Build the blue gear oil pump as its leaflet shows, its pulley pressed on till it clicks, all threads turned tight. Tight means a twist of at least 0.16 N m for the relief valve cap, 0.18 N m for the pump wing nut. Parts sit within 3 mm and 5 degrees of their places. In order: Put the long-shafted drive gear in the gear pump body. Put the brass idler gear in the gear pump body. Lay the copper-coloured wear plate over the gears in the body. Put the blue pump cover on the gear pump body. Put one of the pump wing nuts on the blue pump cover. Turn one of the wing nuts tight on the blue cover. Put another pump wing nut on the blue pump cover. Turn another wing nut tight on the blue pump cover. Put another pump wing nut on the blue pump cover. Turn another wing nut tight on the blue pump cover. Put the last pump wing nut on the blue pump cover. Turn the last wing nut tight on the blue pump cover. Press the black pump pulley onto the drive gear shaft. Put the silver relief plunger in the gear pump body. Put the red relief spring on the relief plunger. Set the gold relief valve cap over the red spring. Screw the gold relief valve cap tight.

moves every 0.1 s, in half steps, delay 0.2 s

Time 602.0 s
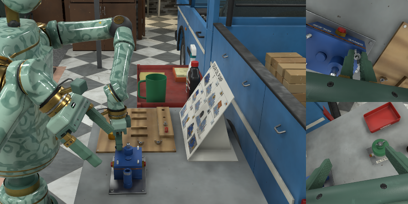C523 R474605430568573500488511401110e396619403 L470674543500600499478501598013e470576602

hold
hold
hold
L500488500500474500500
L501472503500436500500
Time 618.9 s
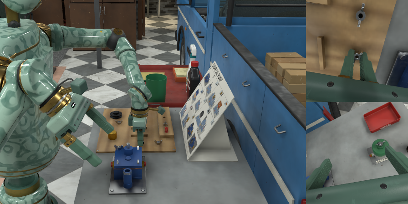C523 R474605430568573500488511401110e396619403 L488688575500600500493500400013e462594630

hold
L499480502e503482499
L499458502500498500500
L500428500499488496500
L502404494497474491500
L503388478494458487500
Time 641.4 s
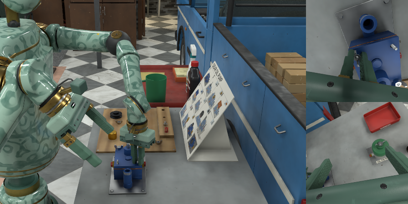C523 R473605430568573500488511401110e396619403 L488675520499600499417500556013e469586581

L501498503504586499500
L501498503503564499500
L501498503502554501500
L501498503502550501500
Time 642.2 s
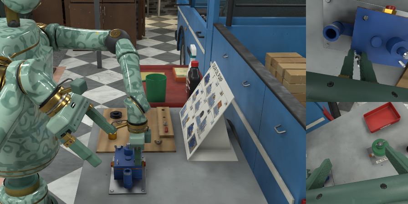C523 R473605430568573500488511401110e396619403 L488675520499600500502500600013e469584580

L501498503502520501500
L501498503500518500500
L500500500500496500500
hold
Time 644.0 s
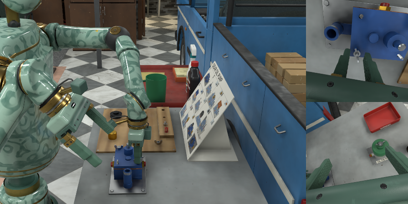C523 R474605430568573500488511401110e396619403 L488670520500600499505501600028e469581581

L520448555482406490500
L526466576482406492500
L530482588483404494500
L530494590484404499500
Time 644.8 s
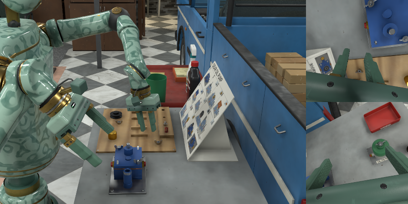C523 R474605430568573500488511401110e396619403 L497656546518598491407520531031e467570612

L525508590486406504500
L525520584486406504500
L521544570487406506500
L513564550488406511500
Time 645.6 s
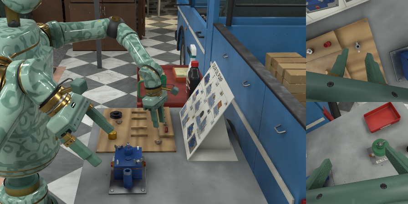C523 R474605430568573500488511401110e396619403 L507668577513599498455504411035e462584631

L496534501498426512500e506528481
L496524499499448508500
L498510499499474504500
L500502500
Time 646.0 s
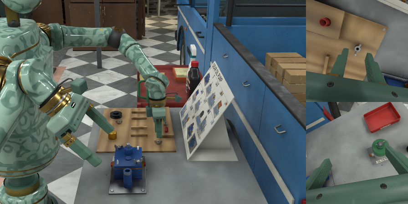C523 R474605430568573500488511401110e396619403 L506679577502600500518500402035e463593627

L497500501500500500500
hold
L500500500500500500496
L503508499
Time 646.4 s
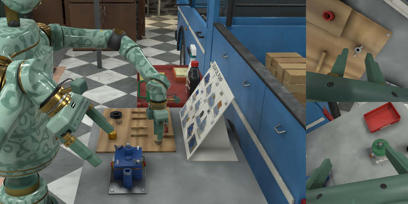C523 R474605430568573500488511401110e396619403 L506680577500600500530500404035e463594626

L501516498
L501524498
L500528500
L500524500
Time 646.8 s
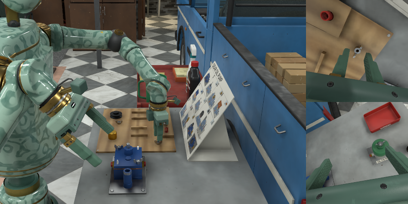C523 R474605430568573500488511401110e396619403 L506682577500600500530500404031e464595625

L500516500501498498500
L500508500
L498502499500500500500
L498500499
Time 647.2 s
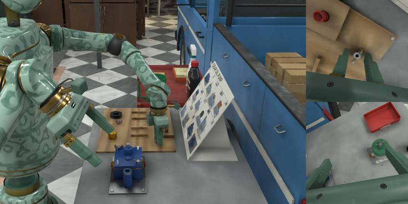C523 R474605430568573500488511401110e396619403 L506687577500600500530500405031e464599624

hold
L500500500500500500469
hold
hold
hold
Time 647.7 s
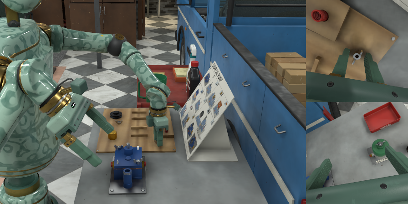C523 R474605430568573500488511401110e396619403 L506688577500600500530500405023e464599624

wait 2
L499482502
L499460502500498500500
L500432500501490498500
L499410496499478496500
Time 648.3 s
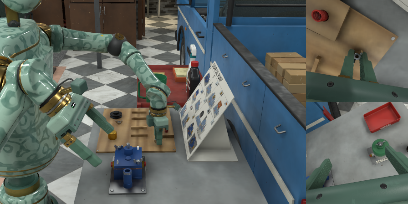C523 R474605430568573500488511401110e396619403 L506687577500600500530500405013e464598624

L491394482497464495500
L479392462496454494500
L460420430495450496500
L443458402496450499500
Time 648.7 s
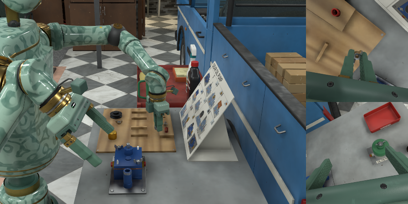C523 R474605430568573500488511401110e396619403 L506669575503600500544498410013e463588628

L437486389496450501500
L438502394495450503500
L449524416496448505500
L464542442498450506500
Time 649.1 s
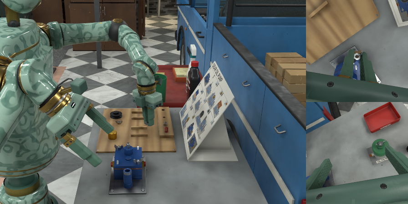C523 R474605430568573500488511401110e396619403 L495658557505600499574495433013e466584622

L480546470500460506500
L493538489501472504500
L496520499501484503500
L497506501
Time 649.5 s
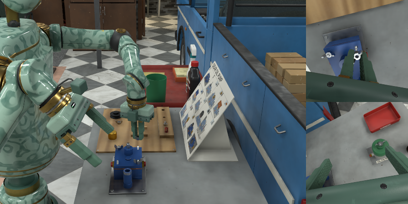C523 R474605430568573500488511401110e396619403 L487665544501600500593499462013e468592611

hold
hold
L500500500
L500502500e501496498
L500506500e501498498
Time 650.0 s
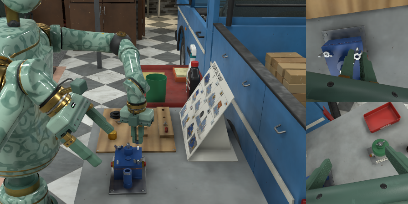C523 R474605430568573500488511401110e396619403 L487668544500600501595500469013e468594610

L500508500e500502500
L498510499
L500508500
L500508500
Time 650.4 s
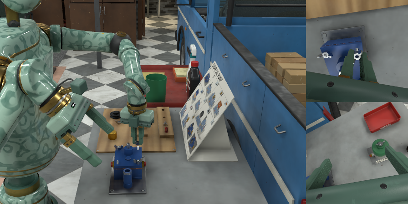C523 R474605430568573500488511401110e396619403 L487669544500600501595500469013e469594610

L500508500498500499500
L500510500
L499512502
L500516500
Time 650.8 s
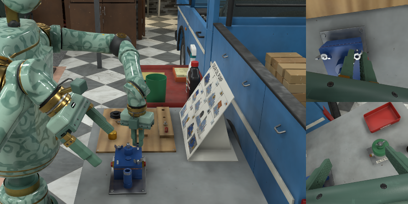C523 R473605430568573500488511401110e396619403 L487670544500600500595500469013e468595610

L500510500
L498508499
hold
hold
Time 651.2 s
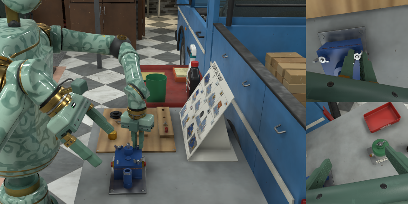C523 R474605430568573500488511401110e396619403 L487673544500600500595500469013e468597610

hold
L498504499500548500500
L498504499502594501500
L498504499502612501500
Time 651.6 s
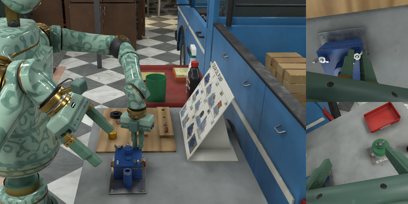C523 R473605430568573500488511401110e396619403 L487673544500600500594500466013e468597610

L497504501502614501500
L499504502502616501500
L499504502504616501500
L499504502504614501500
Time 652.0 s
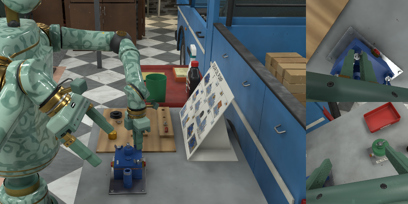C523 R473605430568573500488511401110e396619403 L487673544500600499539499408013e469592608

L499504502502614501500
L499504502502616501500
L499504504504616501500
L501504504504616499500
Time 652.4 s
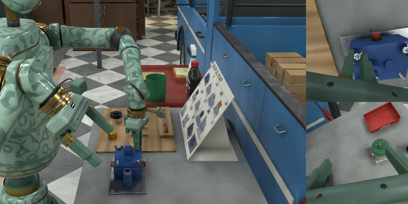C523 R473605430568573500488511401110e396619403 L487673544500600499457499410013e469588607

L501504504503614499500
L501504504504614501500
L501504504504616501500
L503504505504616501500
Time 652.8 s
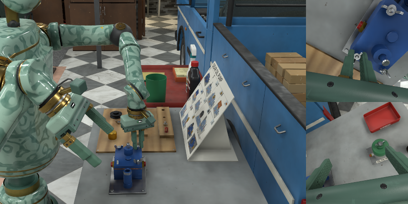C523 R473605430568573500488511401110e396619403 L487673543500600499404500472013e470584605

L503504505503616499500
L503504505503614499500
L503504503504614499500
L503504503504614499500
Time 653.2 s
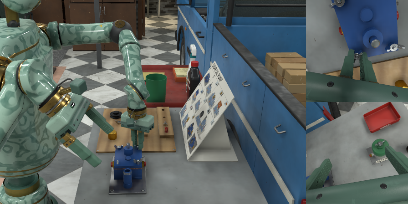C523 R473605430568573500488511401110e396619403 L487673543500600499416501554013e470581603

L503504503504614501500
L503504503504614501500
L503504503504608499519
L503504503503570499500
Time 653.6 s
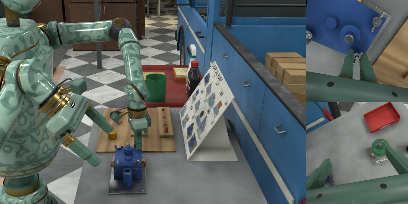C523 R473605430568573500488511401110e396619403 L487673543499600499483501599013e470578601

hold
L500498500500504500500
L497494501500494500500
L497478501500460500500
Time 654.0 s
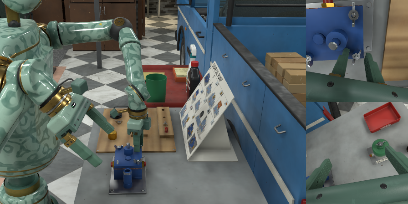C523 R474605430568573500488511401110e396619403 L487674544500600500524500597032e470578600

L498466499498424499500
L498472499498400499500
L498486499498390499500
L500496500498384499500
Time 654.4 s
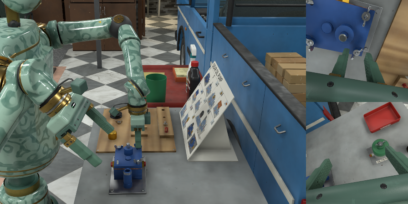C523 R474605430568573500488511401110e396619403 L487669544500600500487500599032e469575601

L499500502498382499500
L499500502498382499500
L498500499498384499500
L498500499499384497500
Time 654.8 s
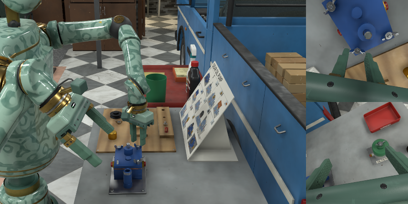C523 R474605430568573500488511401110e396619403 L487668544500600500416500555032e469576603

L500498500499384497500
L498500499498384499500
L498500499496384499500e500510506
L500500500499384497500
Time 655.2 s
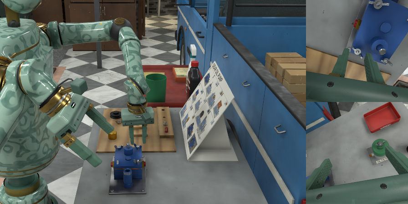C523 R474605430568573500488511401110e396619403 L487668544500600500404500472032e470579604

L500498500499384497500
L498500499498384499500
L497500501498384499500
L500500500498382499500
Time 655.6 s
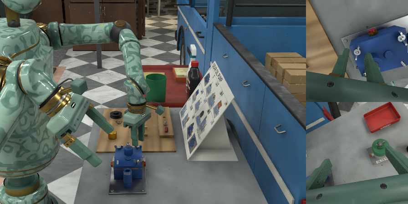C523 R474605430568573500488511401110e396619403 L487668544500600500459500409032e470582606

L500500500498382499500
L498500499499384497500
L498500499499384497500
L498500499498384499500
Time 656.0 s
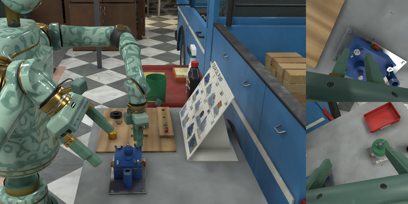C523 R474605430568573500488511401110e396619403 L487668544500600500543500410032e469586608

L500498500498384499500
L500500500498384499500
L498502499498392499500e496522505
L497518501498430499500
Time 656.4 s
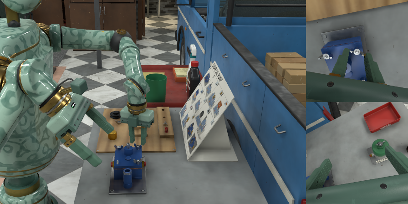C523 R474605430568573500488511401110e396619403 L487668544500600500597500474032e469591609

L499530502
L500526500
L500512500500502500468
L498502499
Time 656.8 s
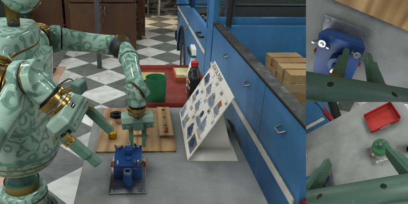C523 R473605430568573500488511401110e396619403 L487673544500600500599500516032e468597610

hold
L498498499500500500500
L498500499500508500500
L498500499500546500500
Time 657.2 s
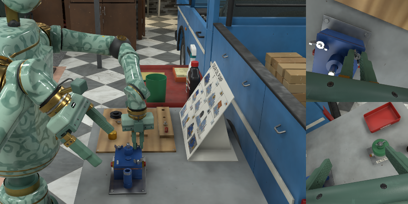C523 R474605430568573500488511401110e396619403 L487673544500600500599500515013e468597610

L498500499502588501500
L498500499502608501500
L500500500502612501500
L499500502502612501500
